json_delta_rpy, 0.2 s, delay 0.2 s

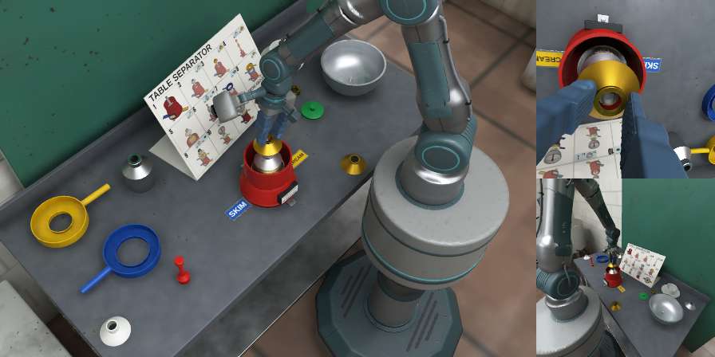R 459 108 225, 9 19 -98, 43 88 21, 32. Base. Camera -31 943 1442, 28 -49 -82, -87 -49 0

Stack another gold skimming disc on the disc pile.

{"arm": {"position": {"x": 0.2, "y": -1.1, "z": -10.3}, "rotation": {"roll": -0.4, "pitch": -0.2, "yaw": 0.0}, "grip": 0.31}}
